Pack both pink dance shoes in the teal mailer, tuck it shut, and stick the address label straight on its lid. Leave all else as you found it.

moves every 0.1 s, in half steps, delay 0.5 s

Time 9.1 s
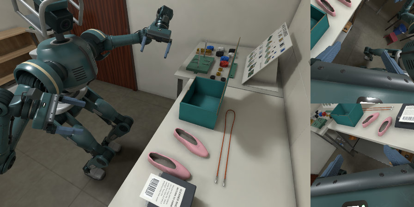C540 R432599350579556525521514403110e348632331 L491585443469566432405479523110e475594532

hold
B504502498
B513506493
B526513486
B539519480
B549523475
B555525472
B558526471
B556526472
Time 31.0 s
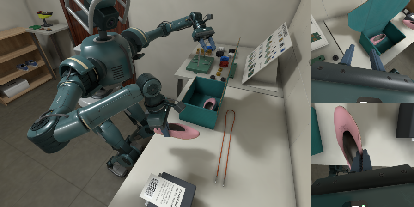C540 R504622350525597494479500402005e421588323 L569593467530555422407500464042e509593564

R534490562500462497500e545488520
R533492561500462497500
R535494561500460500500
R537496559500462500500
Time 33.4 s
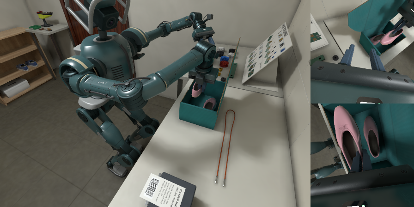C540 R546620405513597522586500449005e475585358 L569593467530555422407500464042e509593564

R500538500
hold
hold
hold
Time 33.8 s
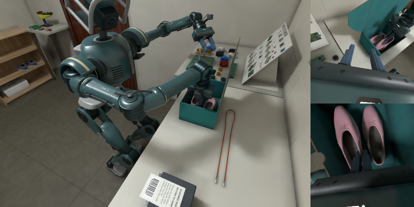C540 R546638405513597522586500449005e474593356 L569593467530555422407500464042e509593564

hold
hold
R499458499
R496416496
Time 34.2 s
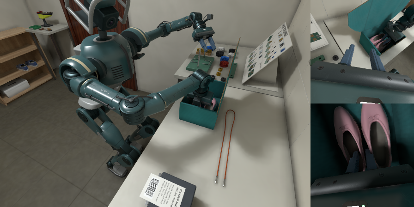C540 R546645405513597522586500450019e474598356 L569593467530555422407500464042e509593564

R496392493
R494398492500500500515 L501502499500502500492
R493406484501502499500 L514506494510510501500
R487420470503504497500 L527510487520518503500
R477440446506510497500 L532510482524524501500
R469458427507512496500 L532512482527526501500
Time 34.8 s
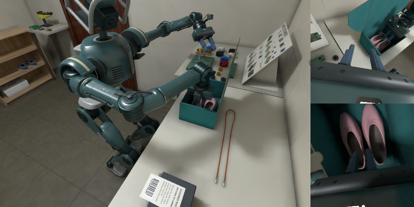C540 R545634405513597522586500449019e474594355 L569593467530555422407500464042e509593564

R463468415508514494500 L531510483527526501500
R462474411510516493500 L532510482527526501500
R463474410510516493500 L532512484525524503500
R467474408508514494500 L532512484525524503500
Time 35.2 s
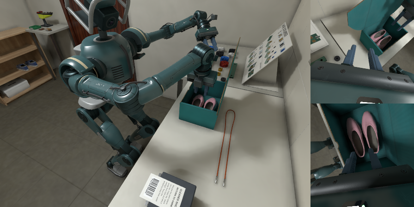C540 R543616400515596523585499447034e472584354 L572594465522562425404502473034e515595559

R480476407507510496500 L532512484527526501500
R493478405506506497500 L532510484527526501500
R508480404 L534510483525524503500
R521482408500502500500 L535510482524522501500
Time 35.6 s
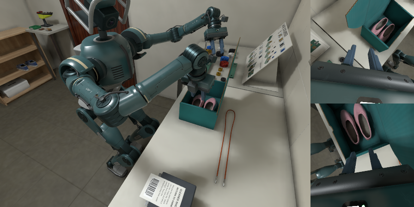C540 R536609382522594527579499438034e461584341 L579597462508575435400504493034e528596544

R541488428 L545508472517516500500
R558494450 L555504462508510500500
R552498473 L544504467504504501500
R525500489 L521502484
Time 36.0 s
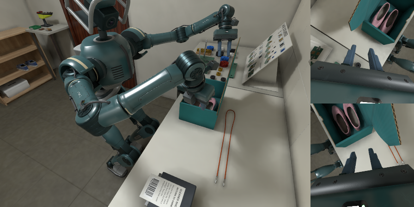C540 R532604363527591531575500433034e450584334 L586599459496586450401502512034e536592527

R506498497 L506500497
hold
hold
R501502501
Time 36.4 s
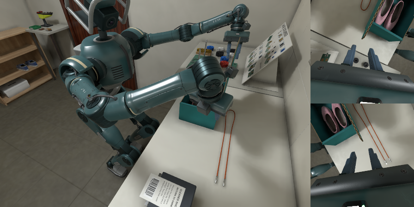C540 R541601349527591531574501433034e456581338 L595600452490591460403500523034e540583508

hold
hold
R500502500
hold
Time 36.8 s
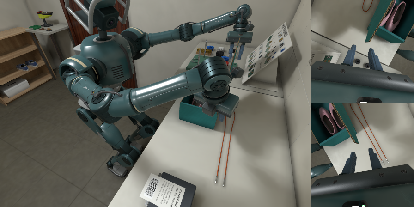C540 R543601348527592530574500433034e459579341 L597600451490591460403499523034e540580502

hold
R501500504500498500500 L499500499500502500500
R507502516500490500500 L491502489499510499500
R513504530499480499500 L484504476499518499500
R517506537499476499500 L480508469499522499500
R518508535500476497500 L479508468501522499500
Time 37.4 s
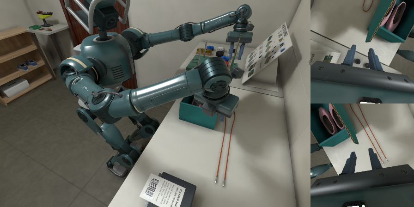C540 R543602348527592530574500433034e459580341 L597600451490591460403500523034e540581502

R518508535500476497500 L477506469501522499500
R517506534499476499500 L479504470499520499500
R510502521499484499500 L486504483499512499500
R503500508
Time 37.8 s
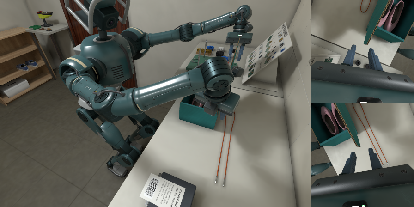C540 R544602351525592532579500438034e461579343 L595600449489591460404501529034e540581501

hold
R500500500500500500495 L500500500499500501495
hold
R500500500500500500495 L500500500500500500495
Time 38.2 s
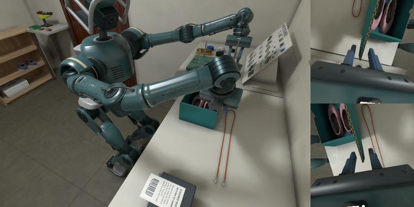C540 R548604358520591535588499453034e467579348 L591601442484591463410502543034e540582497

R500500500500502500495 L501498499500500500495
R500500500500502500495 L501500499500500500495
R500500500500500500495 L500500500500500500495
R500500500500500500495 L500500500500500500495
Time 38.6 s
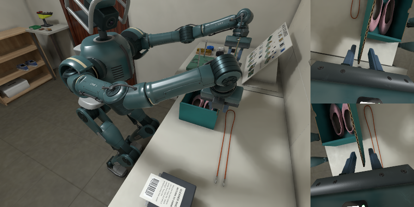C540 R548604360520591536590498456032e467579349 L590602442483591463411502545030e540582497

R500500500500500500495 L500500500500500500495
R500500500500500500495 L500500500500500500495
R500500500500500500495 L500500500500500500496
R500500500 L500500500500500500497
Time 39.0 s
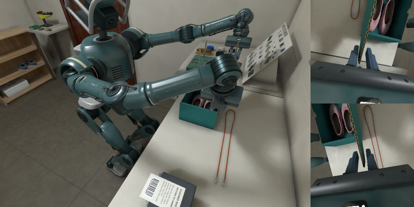C540 R548604360520591535589498455022e467579349 L590602442483591463411502545021e540582497

R500500500500500500497
L500500500500500500497
R500500500500500500497
L499500501
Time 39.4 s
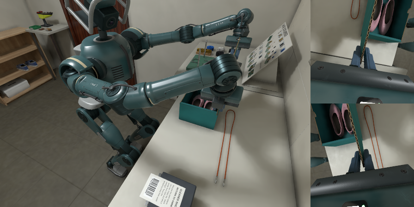C540 R548604360520591535589498455012e467579349 L590602442483591463411502545011e540582497

hold
R500500500500502500504 L499500501501498501500
R493500504500514500500 L490500504501484501504
R484500510500528500500 L483500509500470500500
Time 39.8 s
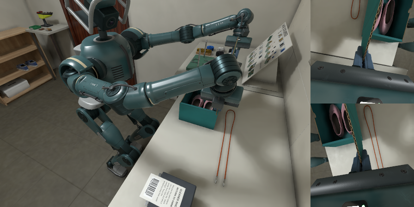C540 R548604360520591535589498455003e467579349 L590602442483591462411502545003e540582497

R480500514500536500500 L477498509500464500500
R480500514500538500500 L476498507500462500500
R482500516500538500500 L476498504500462500500
R483500517500538500500 L476498504500462500500
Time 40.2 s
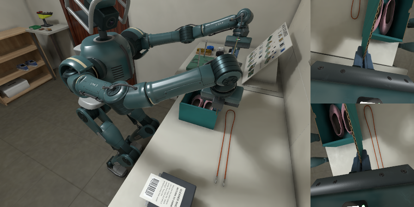C540 R548604360519591536589499454003e468579349 L590602442483591462411502545002e540582497

R484500518501538501500 L477498503501462501500
R484500518501538501500 L476498501500462500500
R486500520501536499500 L476500499499462499500
R487502521500536497500 L475500497497462497500
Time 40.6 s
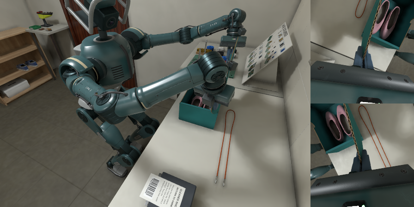C540 R544604362529591529574498433003e458582340 L585602443494591459402502519003e540589512

R487504524499536496500 L475502497496464496500
R486504525499536493500e482490490 L473502496494464494500
R486506525499536493500 L472504494493464493500
R489506525500536492500 L473504493492464494500
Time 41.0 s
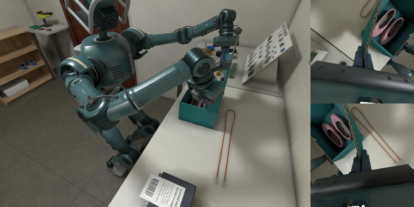C540 R542604366535591522556498417003e455583337 L581602444503591458400502496003e539590518

R492508525500536492500 L475504492492464494500
R493508527500536492500 L476504490490464493500
R494510525501534490500 L477506489490466493500
R496510527503534492500 L477506489489466494500
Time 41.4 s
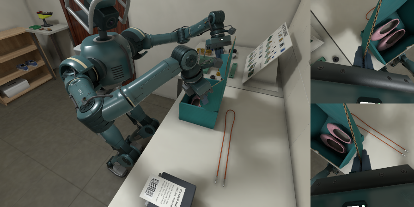C540 R539604370544589511532496405003e451582335 L576603443517589459405504469003e537592524

R497512525503534492500 L477506486487466496500
R499512527503534492500 L479506484487466496500
R500512525504534490500 L480506483487466496500
R501512527504534490500 L482506482484466496500
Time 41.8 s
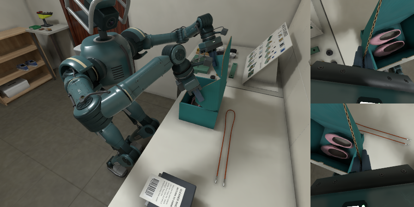C540 R537606375552586497505493400003e450580335 L570604442533586461417507445003e536593527

R503510525504534490500 L482506482484466496500
R504512524504532490500 L483506480484468496500
R503516523503528486500 L483508483483474492500
R499522518499520482500 L484514487482480487500
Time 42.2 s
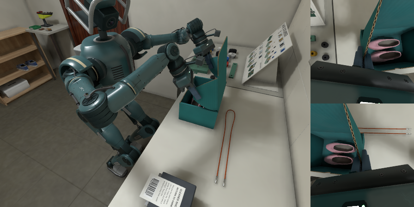C540 R536607381556581484480495402003e454579337 L566606439546582466434506425003e537594525

R494528511491510477500 L487520496482492479500
R492534506484500473500 L489526503483502472500
R489536500482492473500 L490526507484510468500e483526551
R489534497482490476500 L492524509489512469500e482524550
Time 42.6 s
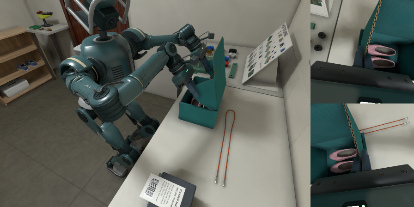C540 R537609385558577471455500410003e460578342 L562607436557577472455501411003e538595520

R493524499489492486500 L494514506491510480500e486514540
R497514500494496497500
hold
hold
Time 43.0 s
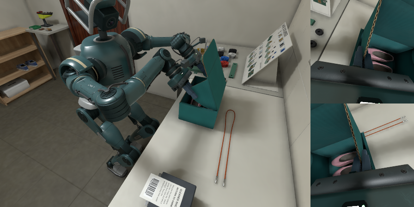C540 R536613388567563462448504415003e462581343 L560612435571564470463497407003e538600521

R501506499500500503522
hold
R501502499
hold
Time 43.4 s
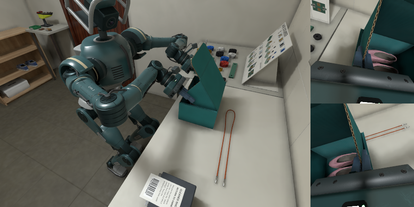C540 R534617388576551460452502412003e461584341 L559616437578552464459499409003e535603528

hold
hold
R482496510503494506500
R448488527506484517500e482478490
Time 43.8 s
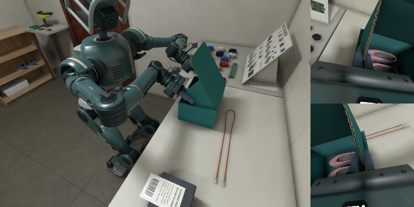C540 R534618388576551460452502412017e461584342 L559615436577552463458498409003e535603528

R429472531506476523500
R435460517504470521500
R449448494500466517500
R462436476497462511500
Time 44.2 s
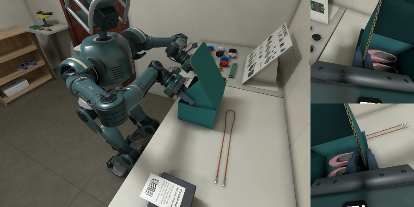C540 R534618388576552460453502412025e461584342 L559615436577552463457498410003e535603528

R474430469497462508500
R483428469499460507500
R496426473497460506540
R507426479497460506540
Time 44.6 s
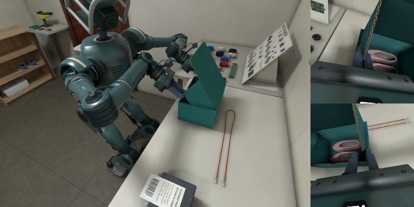C540 R521611392573564476469499405025e454579337 L559616436577552463457498410003e535603528

R518428484496460507540e486482500
R527428487496460507540
R534428494497462506540
R538432499497462506538
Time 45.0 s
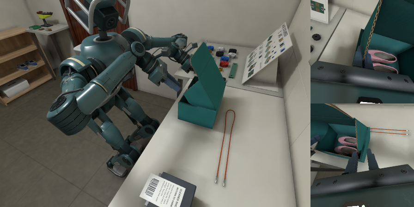C540 R516595386573569498500496400027e434576328 L559616436577552463457498410003e535603528

R541442507496460507500
R544454515496460507500
R551466528497462506500
R558478541497462506500
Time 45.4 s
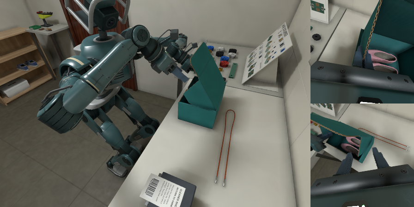C540 R520582383568572514525495403059e432573328 L559616436577552463458498409003e535603528

R562490554497460506500
R565498562497462506500
R568504565497462506500
R569504566497462506500
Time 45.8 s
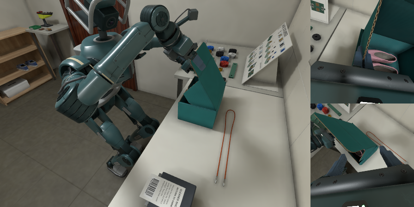C540 R529570385557576531552496414092e443570333 L559616436577552463458498409003e535603528

R565508565496464504500
R557512562496468504500
R543520559497478503500
R526532554499488501500
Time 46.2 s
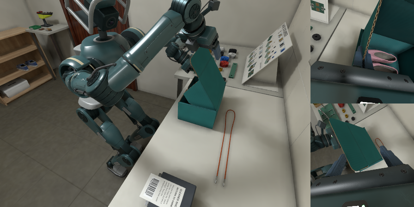C540 R542568397543579544574498432092e459567345 L559616436577552463458498409003e535603528

R506538545499496501500
R489542537496500501500
R476544530492502503500
R470552524490500504500
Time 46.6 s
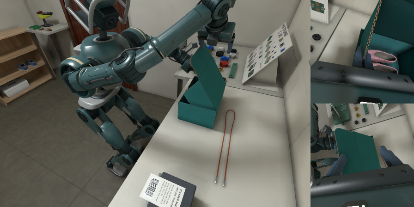C540 R555570410527582551588500453092e474563367 L559616436577552463458498409003e535603528

R473562516489500506500
R482570510487500507500
R494570503486500506500 L500498500
R507570499486500506500
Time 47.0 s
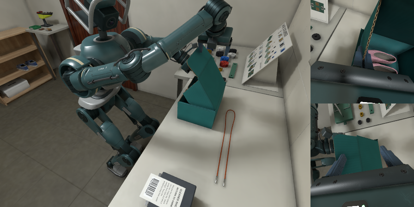C540 R555578419524583550590500456092e478566373 L559616437577552463458497409003e535603528

R516558496484502504485
R520540497484502499500
R518532499484502493473
R511524500487502487500
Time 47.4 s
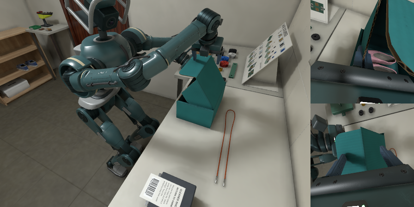C540 R550590422520588543590500456092e477570367 L559616436577551462457497410003e535603529

R503508500489502480479
R503508500489500475500
R507514496489500477500
hold
